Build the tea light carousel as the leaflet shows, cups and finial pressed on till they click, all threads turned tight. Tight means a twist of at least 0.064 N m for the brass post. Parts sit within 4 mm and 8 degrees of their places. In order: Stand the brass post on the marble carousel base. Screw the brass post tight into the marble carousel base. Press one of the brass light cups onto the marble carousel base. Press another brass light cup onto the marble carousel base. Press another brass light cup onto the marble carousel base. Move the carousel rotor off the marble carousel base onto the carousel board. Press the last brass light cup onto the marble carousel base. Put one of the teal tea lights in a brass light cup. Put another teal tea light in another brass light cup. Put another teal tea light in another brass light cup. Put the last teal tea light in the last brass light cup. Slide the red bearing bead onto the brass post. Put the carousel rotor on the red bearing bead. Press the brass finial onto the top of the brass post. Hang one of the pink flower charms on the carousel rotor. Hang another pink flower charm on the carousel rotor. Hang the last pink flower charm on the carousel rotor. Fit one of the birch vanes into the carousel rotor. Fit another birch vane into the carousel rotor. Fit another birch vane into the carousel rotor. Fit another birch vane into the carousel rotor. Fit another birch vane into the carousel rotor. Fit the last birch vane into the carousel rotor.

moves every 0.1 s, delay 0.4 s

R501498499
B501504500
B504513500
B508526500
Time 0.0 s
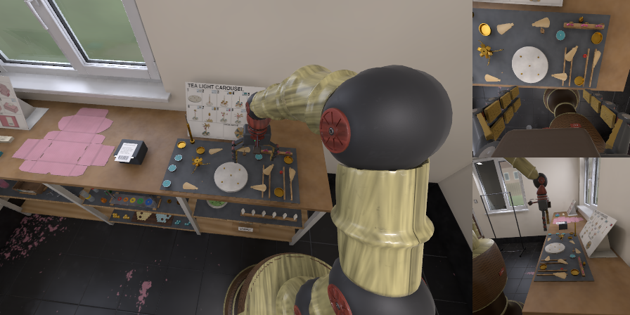C555 R515677368500600500600500499132e535542288

B513539500
B516550500
B519558500
B520563500
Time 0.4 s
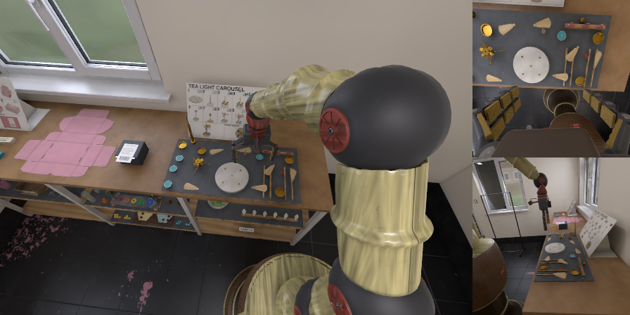C555 R514677368500600500600500499132e534543288

B521564500
B520562500
B519558500
B516550500
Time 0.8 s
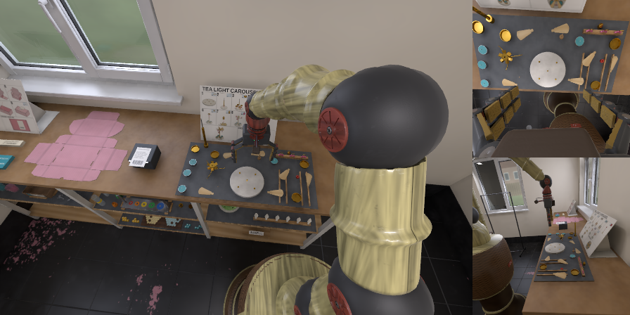C555 R514677368500600499600500499132e537543287

B513539500
B508526500
B504513500
hold
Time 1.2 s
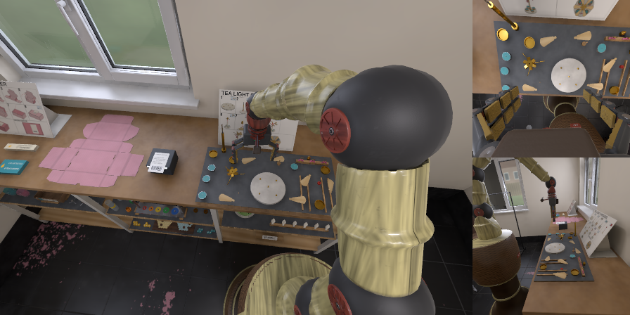C555 R515677368501600499600499499132e538542286

hold
hold
hold
R495495508500493500500
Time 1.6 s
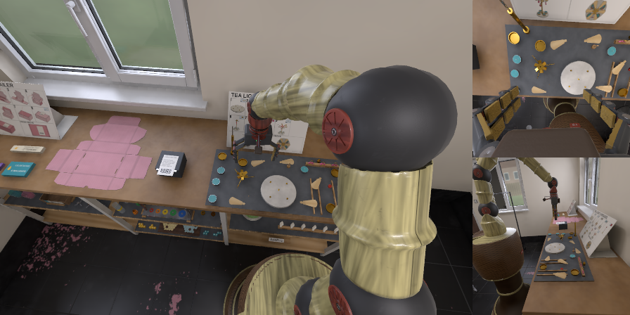C555 R516677367501600499600499498132e537542287

R492489517500485500500
R485482532500473500500
R479478544500464500500
R473479555501456501500
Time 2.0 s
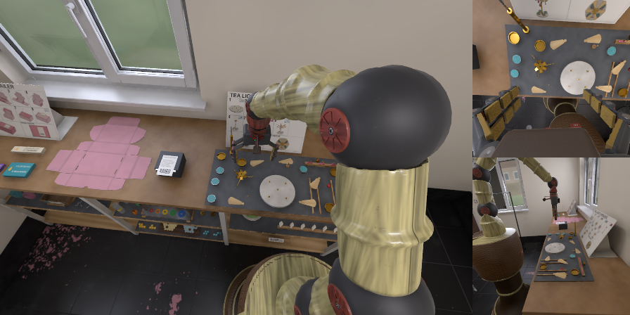C555 R514677368501600499600499499132e534543288

R471485559501452501460
R470496559501451500460
R472504557501454500460
R476509548501461501500
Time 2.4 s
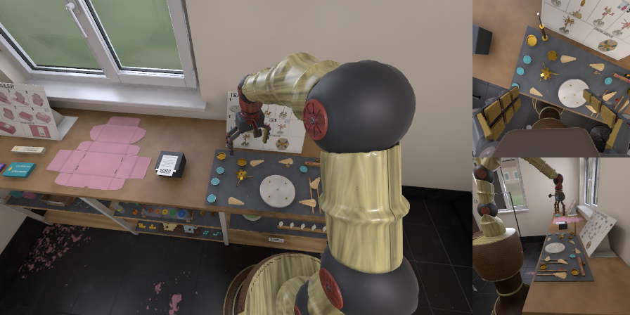C555 R508670382501600499592500539132e532545295

R482509538502469501460
R488506525502479501460
R493503514502487501460
R498500506501495501460
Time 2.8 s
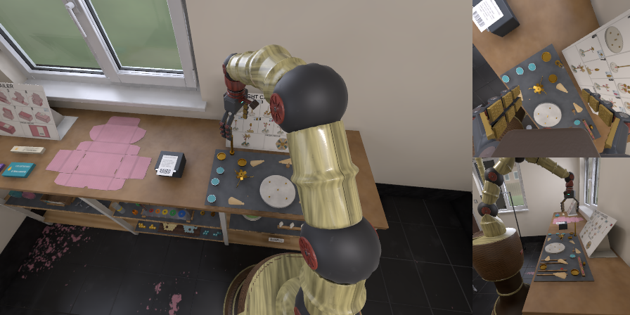C555 R496669405501600498549501587125e525556311

R500499501501499500460
R501499499501500500460
R501499499501500500460
R502499499500500500463
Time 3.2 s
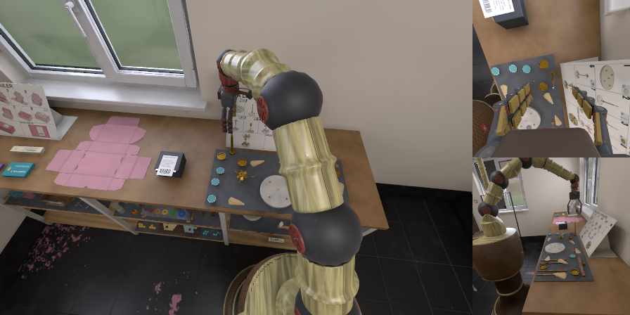C555 R491672415500600499523501597090e521565320

R502498499
hold
hold
hold
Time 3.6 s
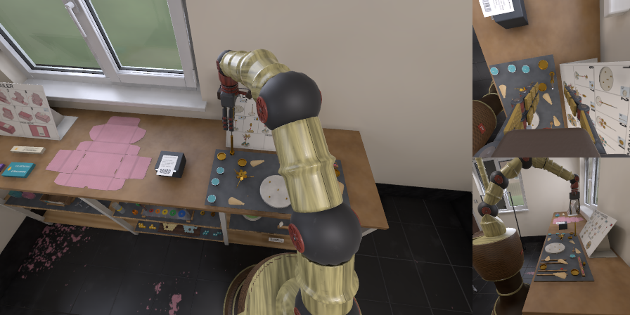C555 R491673416500600500522500597053e521566321

R501500499
R501505499e498512505
R501514499e498520505
R501522498e498526505
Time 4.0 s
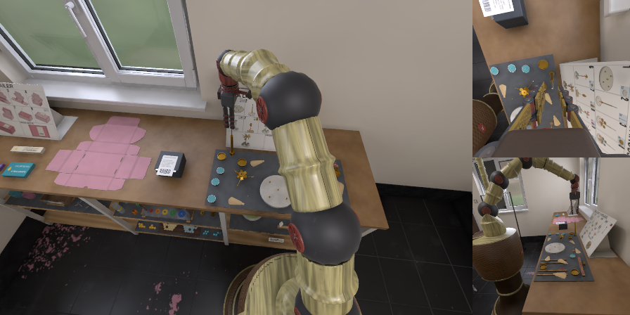C555 R491673415501600500522500597030e521566321

R501524498e498527506
R501520499e499525505
R501516499e499524504
R501515499e499524504
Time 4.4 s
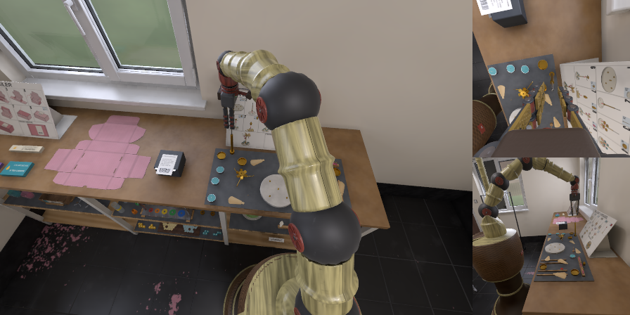C555 R491674416501600500522500597030e521565321

R501516499e499524504
R501514499e499524504
R501508499e499520503
hold
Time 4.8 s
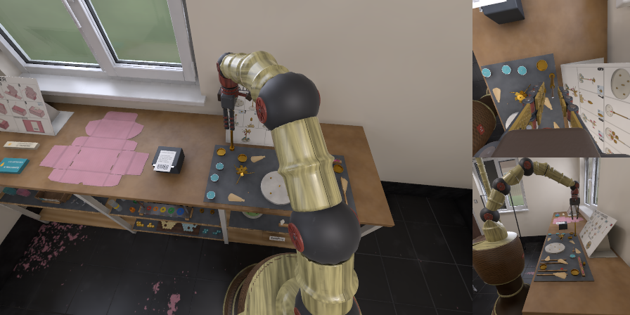C555 R491675415501600500522500597030e521565322

hold
hold
hold
hold
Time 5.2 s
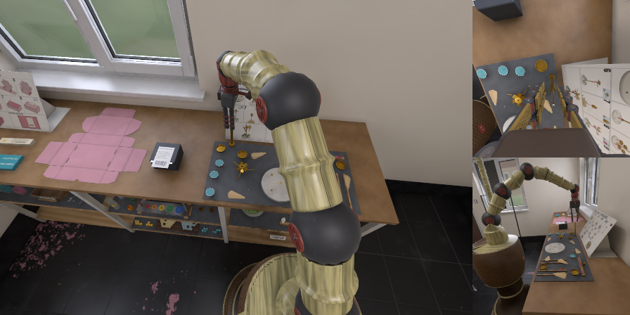C555 R491673415501600500522500597030e521566321

R503507500501500501500
R504515500
R504523500
R502523500
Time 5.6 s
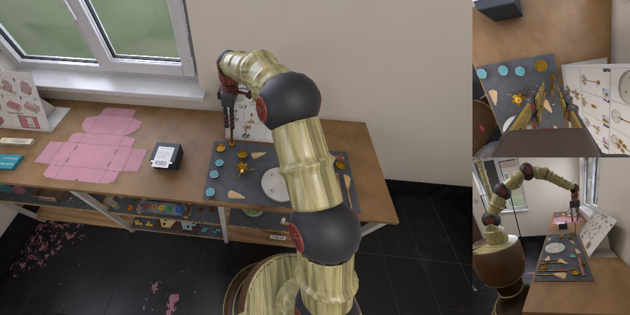C555 R491673416501600500522500597030e521566321

R501521499
R501514499500500500470
R501507499
hold
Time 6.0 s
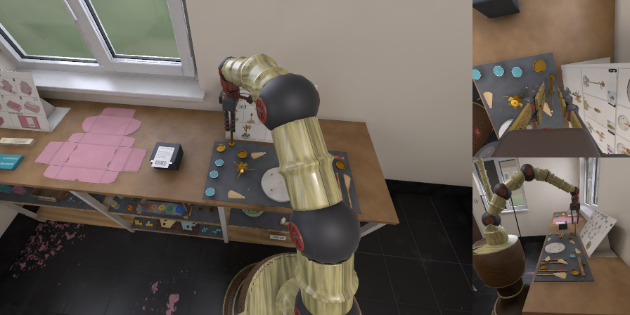C555 R492680416500600500522500597030e521568323

hold
hold
hold
hold
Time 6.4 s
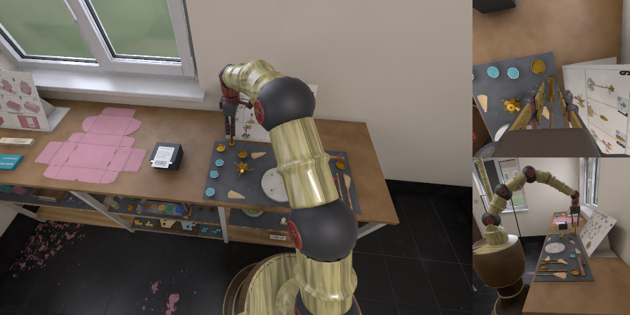C555 R492686416500600500522500597029e520570325

hold
R501496498
R501488498500496500500
R502477498501490500500
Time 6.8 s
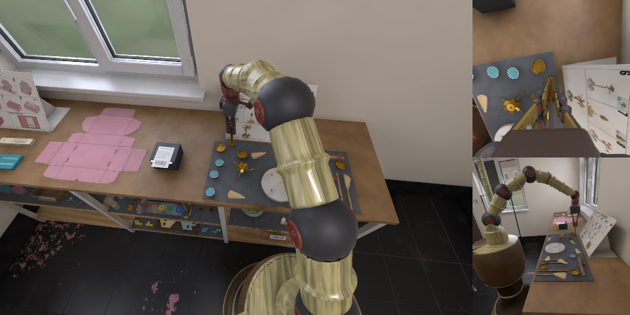C555 R492686416500600500522500597011e520571325

R508462492500481500500
R516455483500472500500
R530465469500468500500
R542482456500467500500
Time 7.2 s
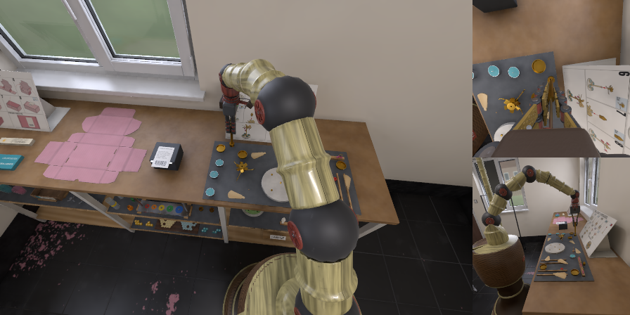C555 R492684416500600500519500598011e521570324

R550496449500467500500
R551496449500467499500
R550498449499468499500
R549498449499468499500
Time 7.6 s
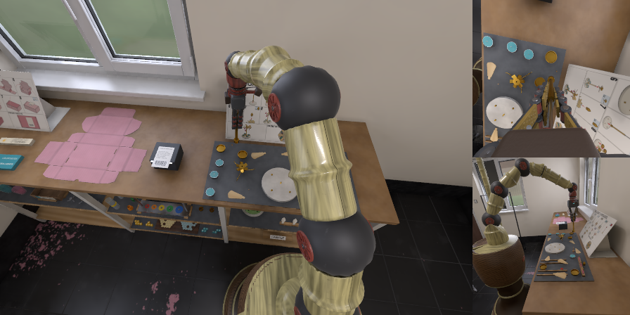C555 R500670408500600501481499598011e525560315

R550498449499468499500
R550497449500468499500
R549497450500469499500
R545499454499471499500
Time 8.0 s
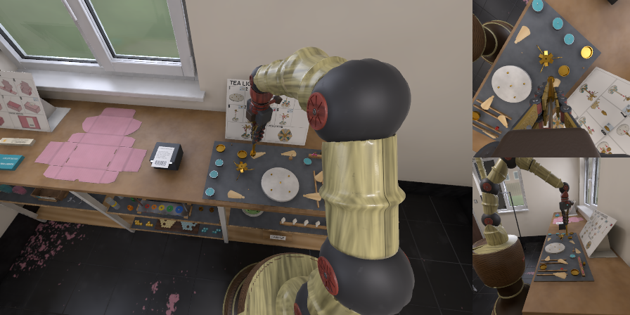C555 R519670388499600501440498580011e535548300

R536506464499478498500
R525514476499485498500
R513517488499492499500
R505513496
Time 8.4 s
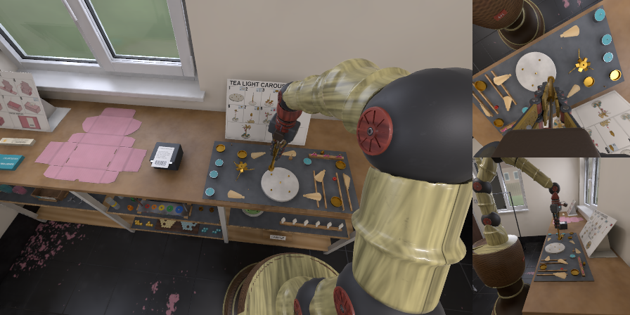C555 R538670368499600501412498547011e542540283

R501506499
hold
hold
hold
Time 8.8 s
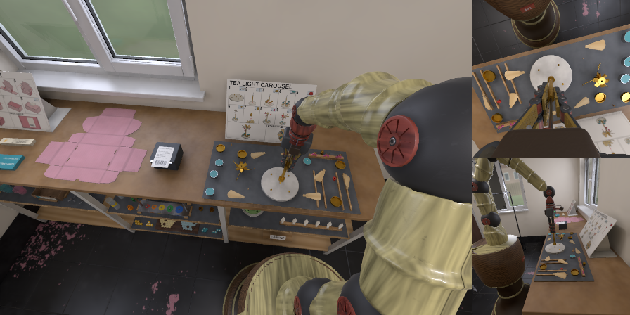C555 R547676360499600500404499529011e545539279

hold
hold
hold
hold
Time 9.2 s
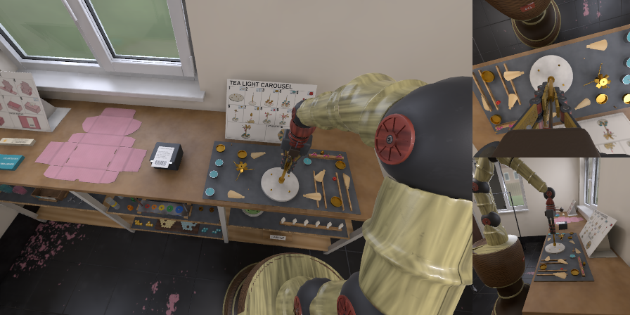C555 R547677360500600500404500529011e546540279

R501497498
hold
R501497498
hold
hold
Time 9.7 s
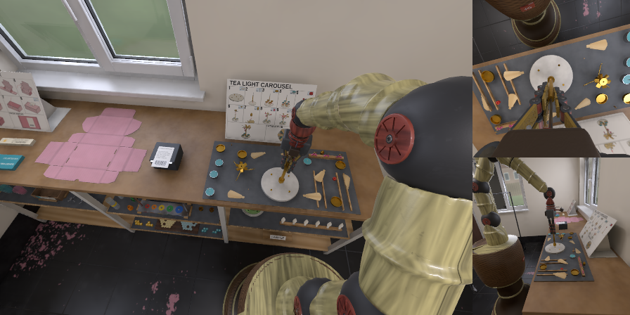C555 R547677360500600500404500529011e546540279

hold
R500500499
R499502499
R499503499
R500503499
R500503499
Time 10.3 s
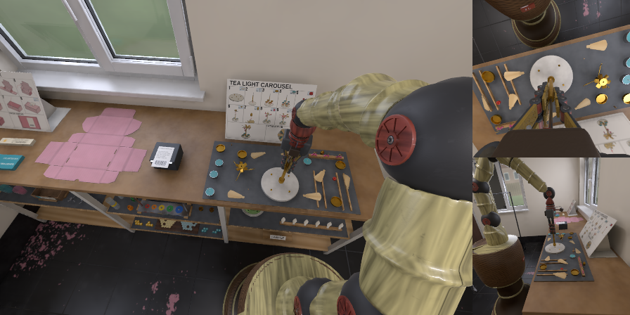C555 R547677360500600500404500529011e546540279

R501504499
R501504499
R501504499
hold
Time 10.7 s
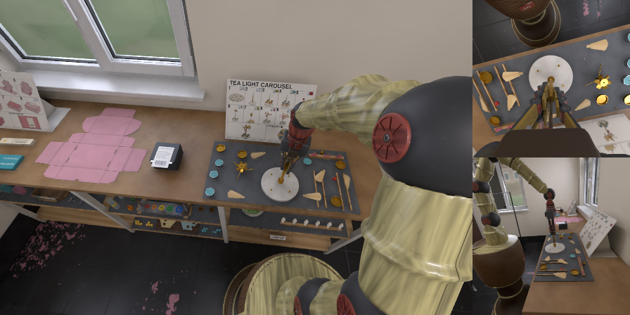C555 R546679360500600500404500529011e545540280

hold
R501498498
hold
R500498498
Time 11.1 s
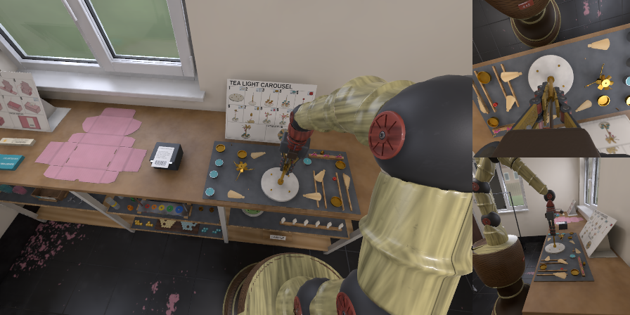C555 R546681360500600500404500529011e545541282

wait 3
R500498498500524500500
R500498498500549501500
R500498498500563501500
R500498498500564501500
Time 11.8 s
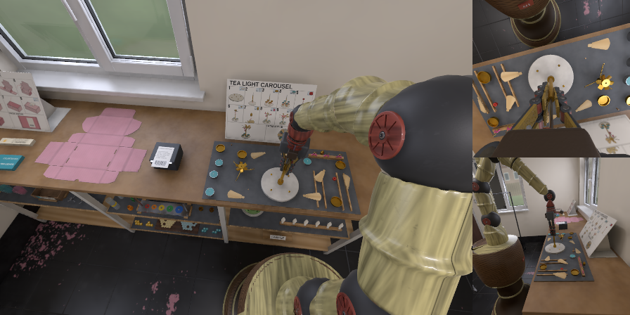C555 R546681360500600500404500529011e545541281

R500498498499565501500
R500498498499565501500
R500498498500565501500
R500498498500565501500
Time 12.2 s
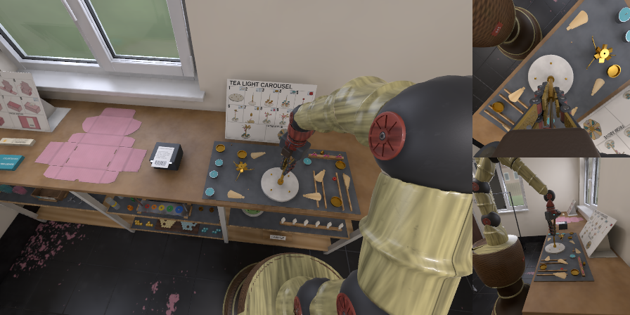C555 R546681360500600501441500581011e545541281

R499498498500565502500
R499498498500564502500
R499497498500564501500
R499497498499565501500
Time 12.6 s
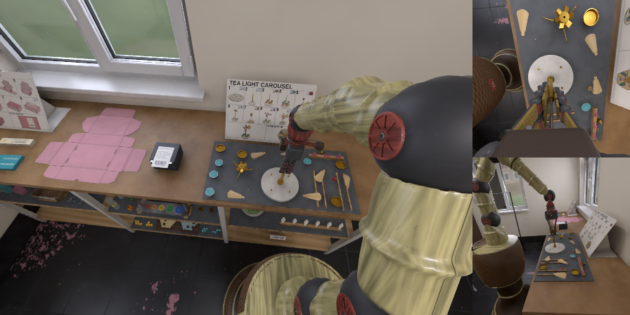C555 R546681360501600501525499597011e545541281

R499497499499565502500
R499498499500565502500
R499497499500565501500
R499497500500565501500
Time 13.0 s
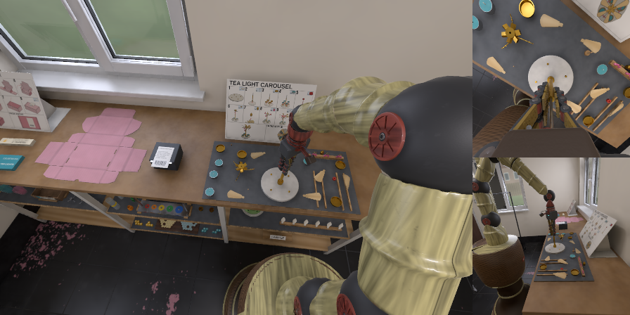C555 R546681360501600501591499542011e545541281

R499497500500564502500
R499497500501564502500
R500497500501565501500
R500497500501565501500
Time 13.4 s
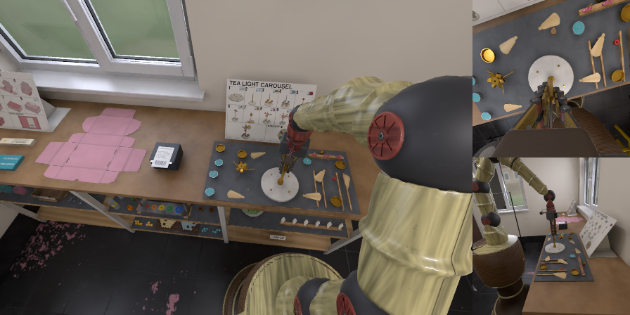C555 R546681360501600500589499455011e545541282

R500497500501565501500
R500497500501564501500
R500497500500564501500
R500498500500564501510
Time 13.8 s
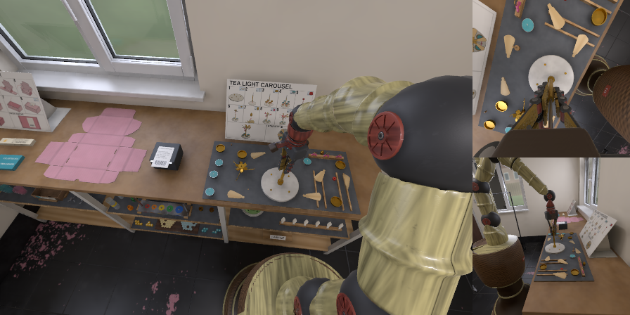C555 R546681360500600500522500402011e545541282

R500498500500564501509
R500498499500556500500
R500498499500515500500
R501498499500469500500
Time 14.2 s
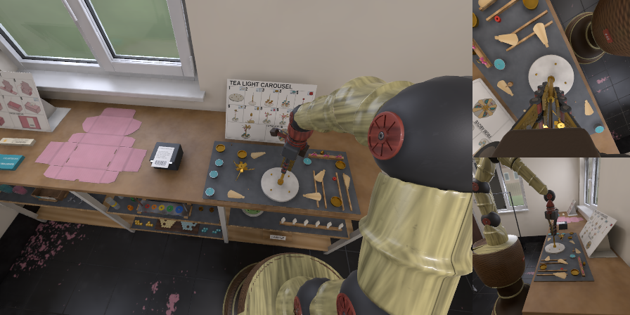C555 R546681360500600500438500422011e545541282

R501498499501441500500
R501498499501435500500
R501499498500435500500
R501499499500435500500
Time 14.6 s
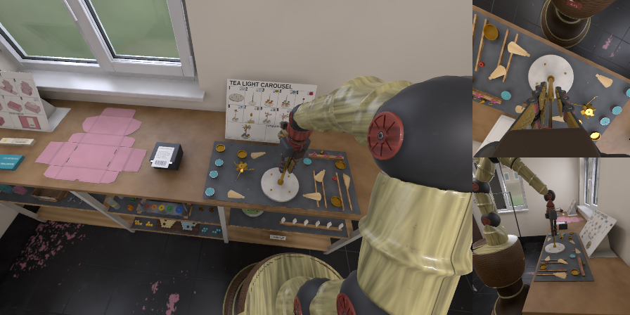C555 R546681360500600500409500458020e545541282

R501499499500435500500
R501499499501435499500
R501498498501436499500
R501498498500436500500
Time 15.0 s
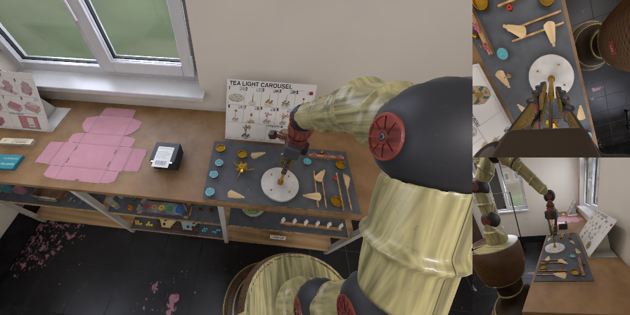C555 R546681360500600500475500403020e545541282

R501498499500436500500
R501499500500435500500
R501499500501435499500
R501499499501435499500
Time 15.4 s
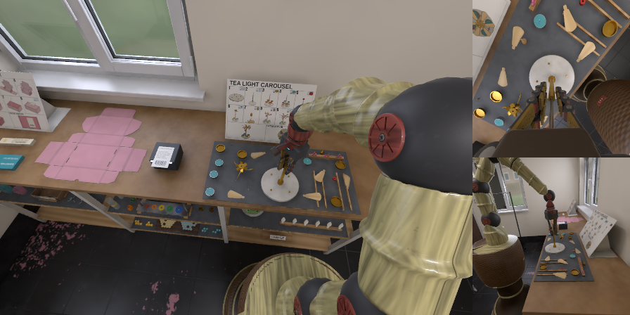C555 R546681360500600501560500420020e545541281

R501498498500436499500
R501498498500436500500
R501498500500435500500
R501499500501435500500
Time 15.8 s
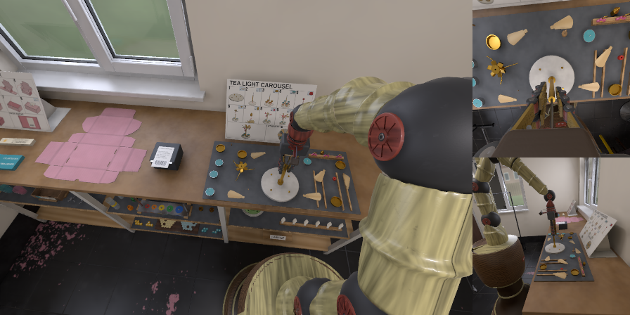C555 R546681360500600500600500497020e545541281

R501499499501435499500
R501499498501436499480
R500498499500436499500
R500498499500440500500
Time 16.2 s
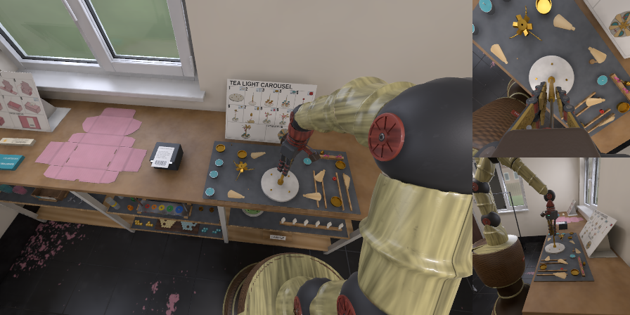C555 R546681360500600500565500576020e545541282

R501498500500460500500
hold
R501498499500497500500
hold
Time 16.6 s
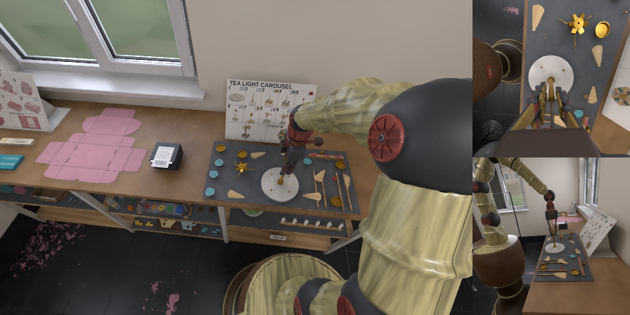C555 R546681360500600500481500598020e545541281

hold
hold
hold
R501498499501525500500
